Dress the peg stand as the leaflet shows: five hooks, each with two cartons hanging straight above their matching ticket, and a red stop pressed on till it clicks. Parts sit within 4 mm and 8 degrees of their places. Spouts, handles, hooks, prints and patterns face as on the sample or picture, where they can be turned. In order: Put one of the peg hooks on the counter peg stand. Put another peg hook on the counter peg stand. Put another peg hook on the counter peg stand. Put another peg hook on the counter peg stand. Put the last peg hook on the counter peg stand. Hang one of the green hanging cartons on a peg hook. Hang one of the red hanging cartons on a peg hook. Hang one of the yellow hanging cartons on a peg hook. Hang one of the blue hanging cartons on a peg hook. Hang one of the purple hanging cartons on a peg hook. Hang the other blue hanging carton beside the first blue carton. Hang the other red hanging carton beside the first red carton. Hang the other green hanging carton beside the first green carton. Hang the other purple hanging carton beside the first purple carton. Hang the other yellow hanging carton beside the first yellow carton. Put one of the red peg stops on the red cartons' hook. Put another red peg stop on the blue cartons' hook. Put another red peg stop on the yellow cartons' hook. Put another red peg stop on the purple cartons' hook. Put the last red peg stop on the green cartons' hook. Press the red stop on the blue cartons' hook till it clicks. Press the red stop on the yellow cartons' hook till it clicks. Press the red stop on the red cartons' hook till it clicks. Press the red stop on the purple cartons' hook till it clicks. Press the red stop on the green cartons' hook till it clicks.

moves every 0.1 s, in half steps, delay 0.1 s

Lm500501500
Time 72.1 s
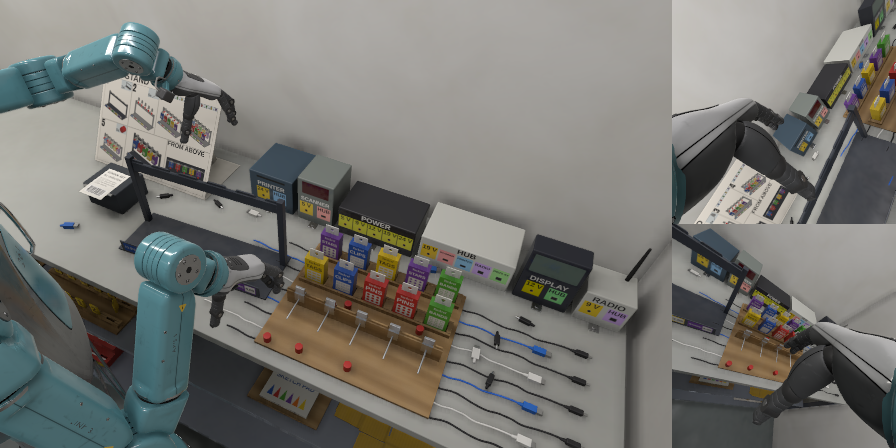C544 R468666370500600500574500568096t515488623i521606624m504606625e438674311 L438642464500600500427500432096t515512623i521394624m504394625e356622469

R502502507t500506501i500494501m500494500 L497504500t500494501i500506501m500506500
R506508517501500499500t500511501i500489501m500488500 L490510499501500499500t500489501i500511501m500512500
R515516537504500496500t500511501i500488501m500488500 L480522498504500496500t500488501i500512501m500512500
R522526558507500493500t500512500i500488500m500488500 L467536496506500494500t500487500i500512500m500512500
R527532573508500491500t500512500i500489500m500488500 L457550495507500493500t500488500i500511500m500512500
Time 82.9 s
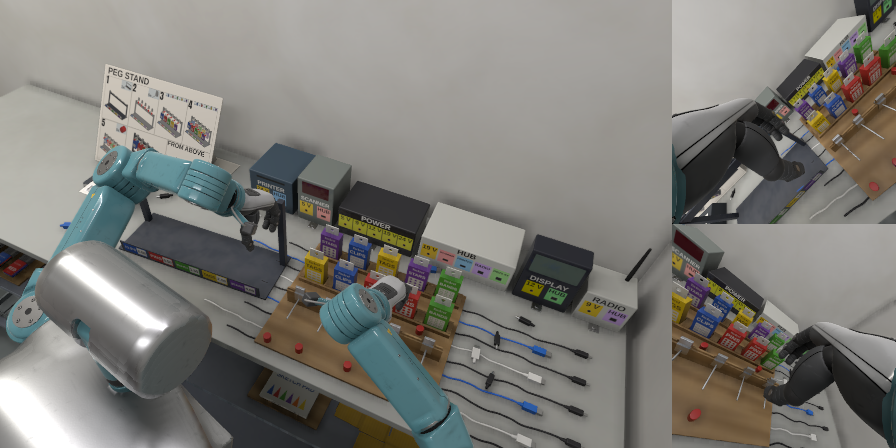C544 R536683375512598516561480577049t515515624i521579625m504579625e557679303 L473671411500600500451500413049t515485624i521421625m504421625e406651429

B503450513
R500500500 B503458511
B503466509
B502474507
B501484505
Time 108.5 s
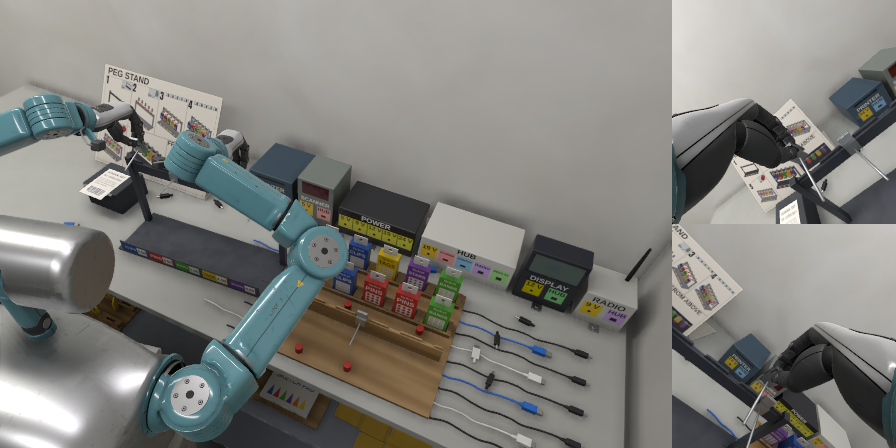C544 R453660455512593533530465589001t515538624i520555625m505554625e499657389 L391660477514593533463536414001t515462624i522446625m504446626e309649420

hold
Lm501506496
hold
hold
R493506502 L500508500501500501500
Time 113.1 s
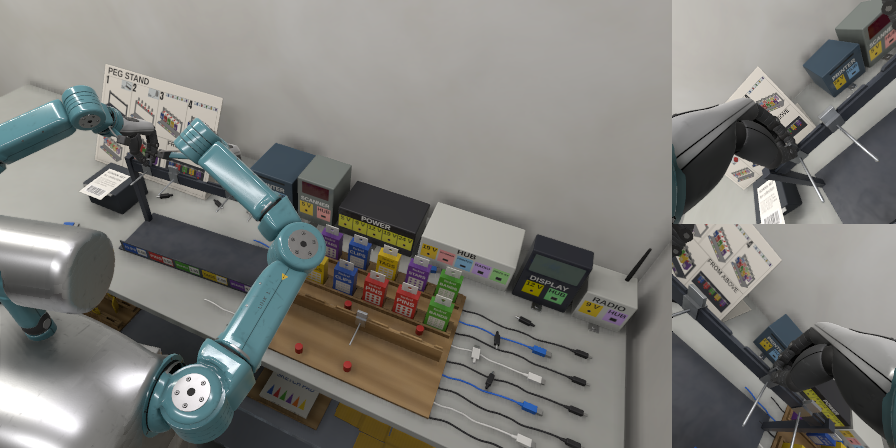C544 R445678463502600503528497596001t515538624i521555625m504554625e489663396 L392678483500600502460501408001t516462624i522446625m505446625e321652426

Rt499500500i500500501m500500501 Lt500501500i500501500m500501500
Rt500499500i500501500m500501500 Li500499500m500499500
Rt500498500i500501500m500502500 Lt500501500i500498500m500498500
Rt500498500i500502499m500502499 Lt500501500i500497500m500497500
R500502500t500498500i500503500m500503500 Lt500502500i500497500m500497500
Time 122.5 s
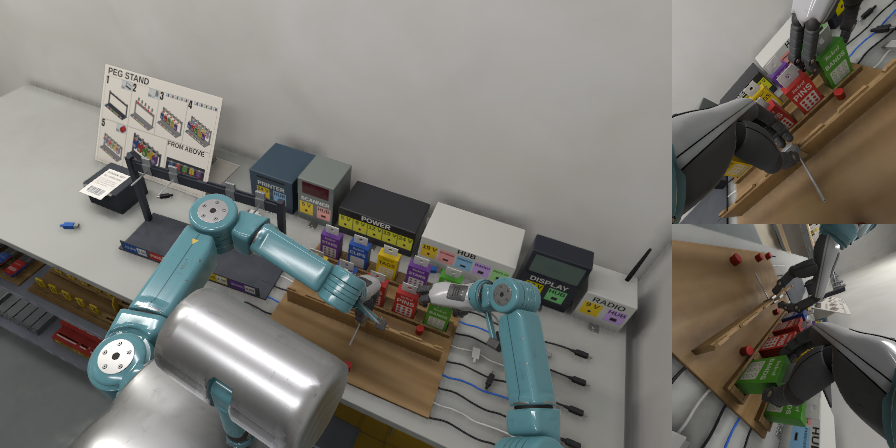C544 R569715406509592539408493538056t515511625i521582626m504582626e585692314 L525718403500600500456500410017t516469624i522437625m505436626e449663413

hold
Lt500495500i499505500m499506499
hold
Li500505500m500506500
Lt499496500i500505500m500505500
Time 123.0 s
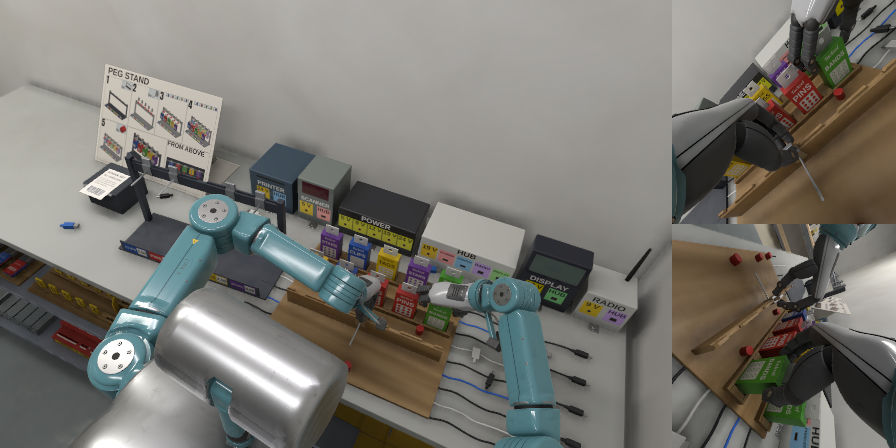C544 R569715406509592539408493538056t515511625i521582626m504582626e585692314 L525718403500600500456500410008t516465624i521442625m504442625e449663413

Lt499496500i500505500m500505500
Lt500496500i500506500m500505500
Lt500499500i500502500m500501500
Lt501494498i500504498m500501499
Lt501489496i499507497m500502498
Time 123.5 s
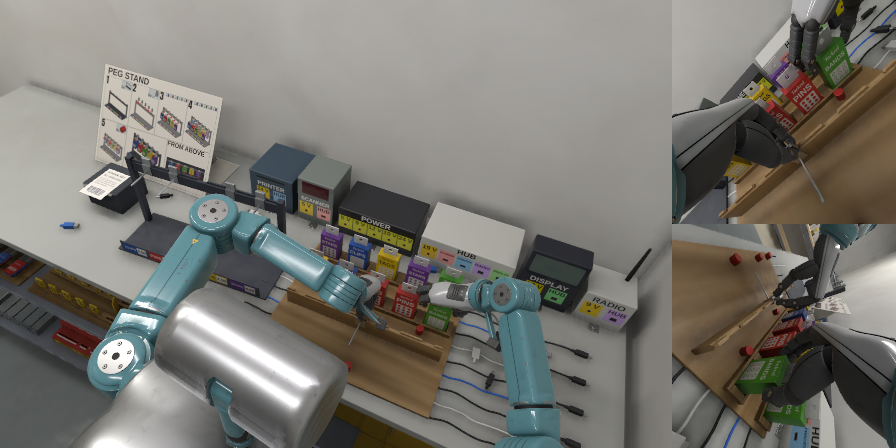C544 R569715406509592539408493538056t515511625i521582626m504582626e585692314 L525718403500600500456500410003t515464625i521446626m504445626e449663413

Lt501486495i499508496m500504498
hold
Li499509497m501505498
hold
hold
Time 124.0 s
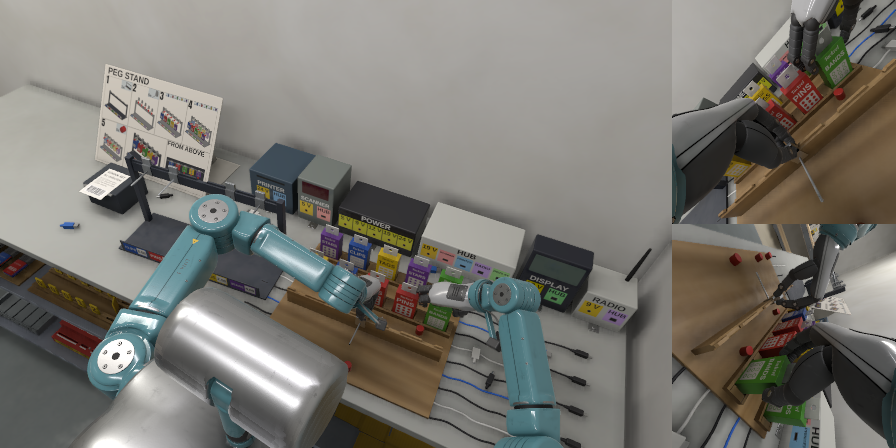C544 R569715406509592539408493538056t515511625i521582626m504582626e585692314 L525719403500600500456500410001t515462624i520446626m504446625e449663413

Rt500507500i500495500m500495500
hold
Rt500507500i500495500m500495500
Rt500502500i500499500m500499500
Rt500506499i500497499m500498499
Rt500509498i500495499m500497499
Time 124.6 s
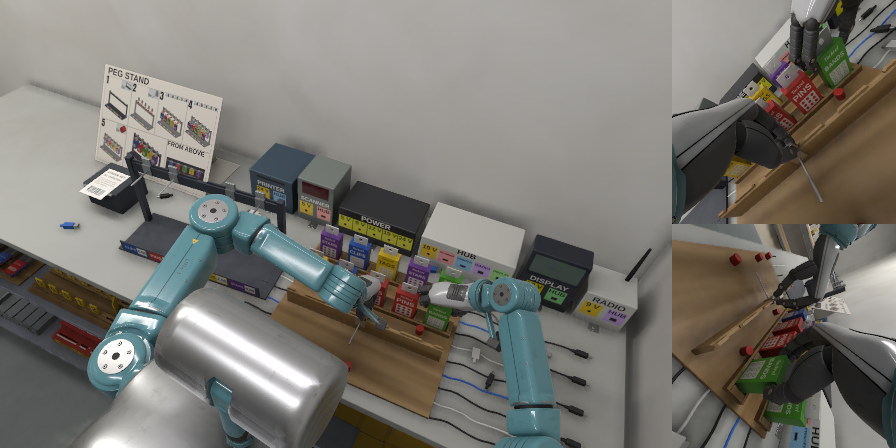C544 R569715406509592539408493538049t515515625i521579625m504579626e585692314 L525718403500600500456500410001t515462624i520446626m505446625e449663413

hold
Ri500495500
hold
Rm500496499
hold
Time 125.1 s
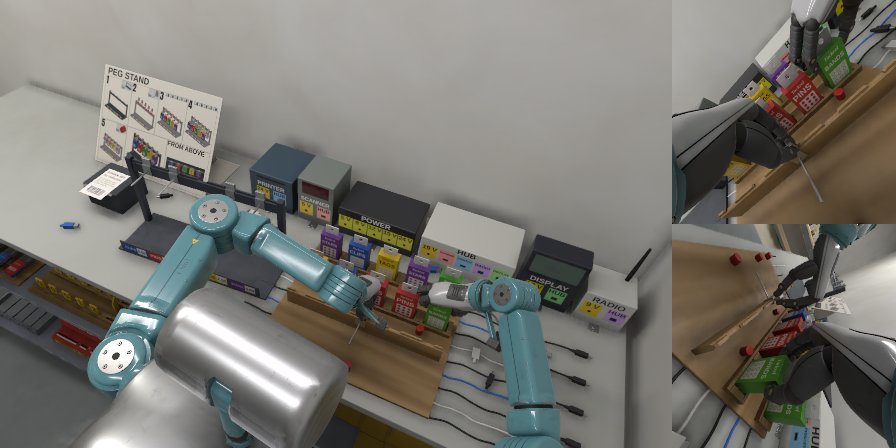C544 R569715406509592539408493538048t515516624i521578625m504579625e585692314 L525718403500600500456500410001t515462624i520446626m505446625e449663413

R500496500 L500498500
R500490500 L500492500
R500480500 L499478501
R499466499 L499464501
R498448493 L497444503501502499500
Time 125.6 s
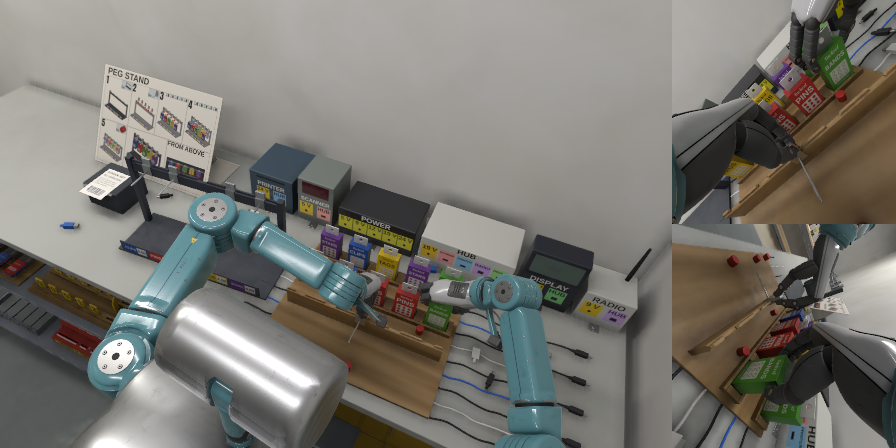C544 R569711405509592539408493538048t515516624i521578625m504578625e585690314 L525714403500600500456500410001t515462624i520446626m505446625e448662413

R494430483 L492424509506506497500e477458498
R487424465 L485408516508510494500e463452498
R476428441 L479398522511514491500e452454498
R470434421e519492477 L475392526514516491500e443458498
R466438411e532482447 L474392527515516490500e442464497
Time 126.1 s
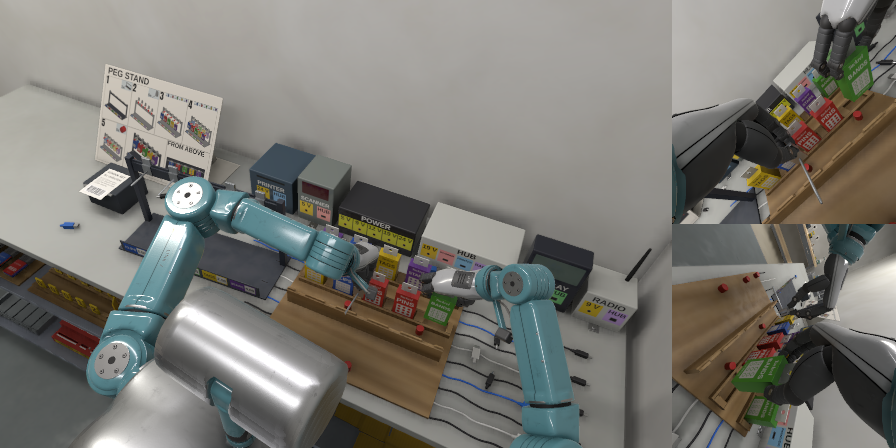C544 R564692394510592539408494538048t515516624i521578625m504578625e589685309 L521690408506599508447511416001t515462624i520446626m505446625e438650413

R466442409 L475396526515516490500e443470495
R466442406 L478404523514516491500e453476494
R467446413 L483424520511512494500e465480494
R472452426 L490454513507506496500
R479466447 L494478506
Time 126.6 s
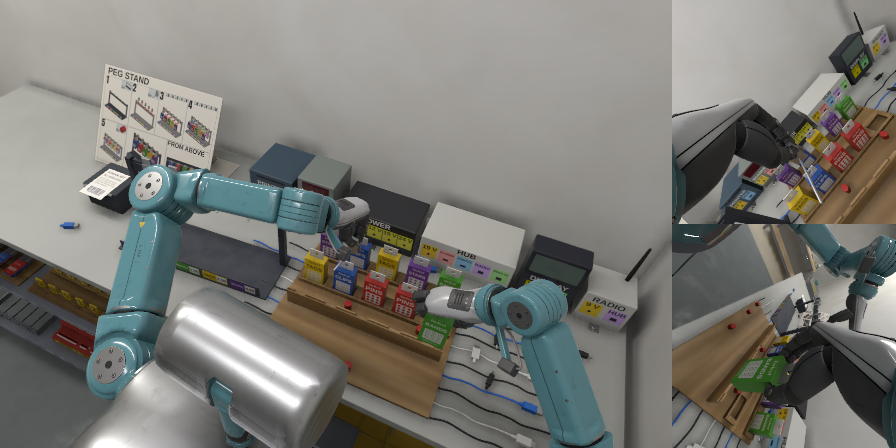C544 R555677371510591539408494538048t515516624i521578625m504578625e596678296 L517668414515597518439524424001t515462624i520446626m505446625e427644411

R490480470
R496492487 L500498503500500500500
L500500500
R500500500
hold
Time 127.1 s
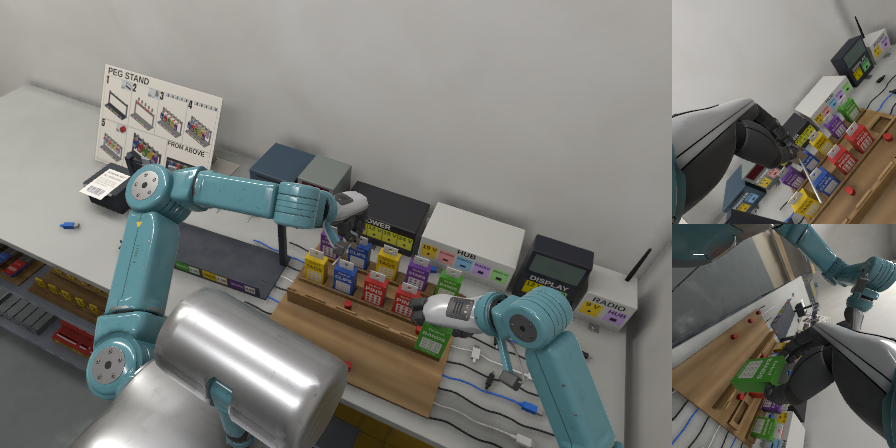C544 R554675367509592539408493538048t515516624i521578625m504578625e596677294 L516667414515597518439524425001t515462624i520446626m505446625e427644411

Rt501508499
B500503503
B500512511
B500525522
R493500504499500499500 B499538533
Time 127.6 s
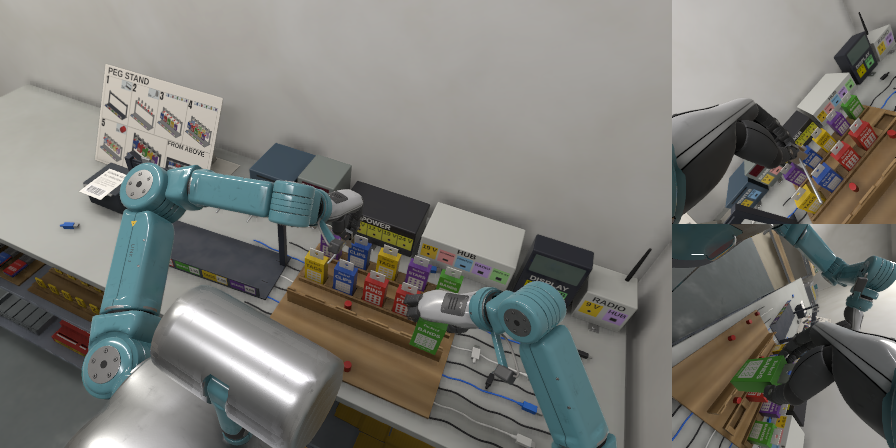C544 R547675373508592539407493535048t515516624i521578626m504578625e592677301 L509667418514597519441524423001t515462624i520446626m505446625e418644413

B498548543
B498556550
B497560555
B497562556
B497561556
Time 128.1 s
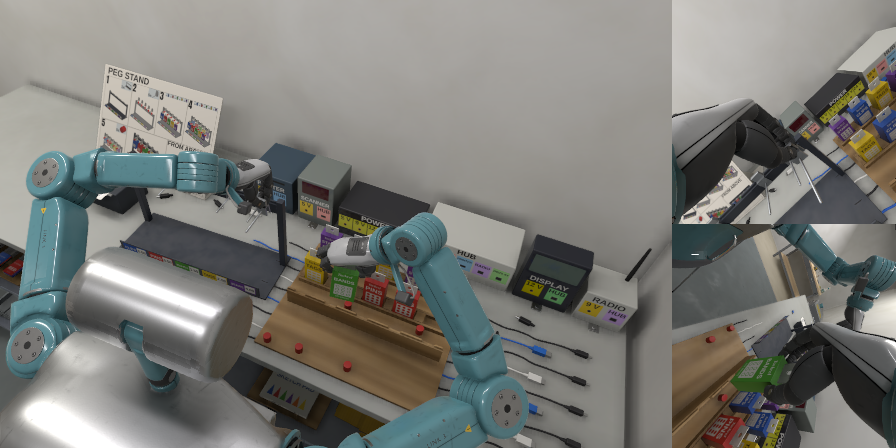C544 R502675403501592539402494516048t515516624i521578626m504578625e560677342 L456667441511597521457524413001t515462624i520446626m505446625e369644418

B498558552
B498551546
B498542538
B499530528
B500518517
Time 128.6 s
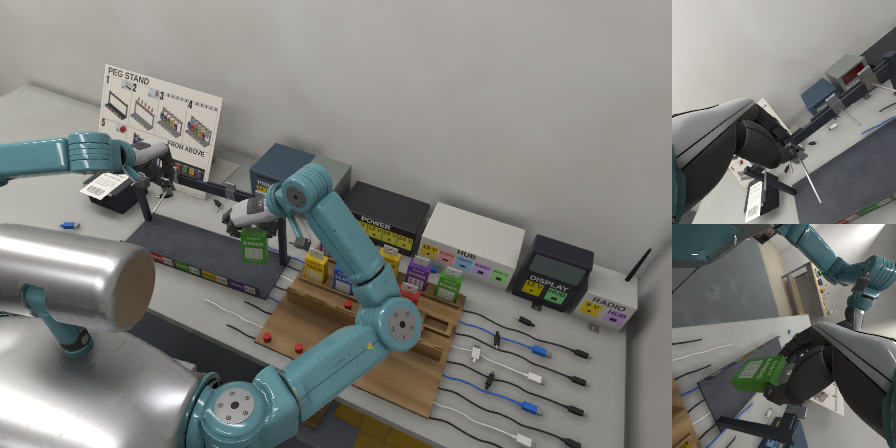C544 R460675422495592539400494500048t515516624i521578626m504578625e528677371 L408667452508597523472524407001t515462624i520446626m505446625e326644415

hold
R506500500
hold
hold
hold
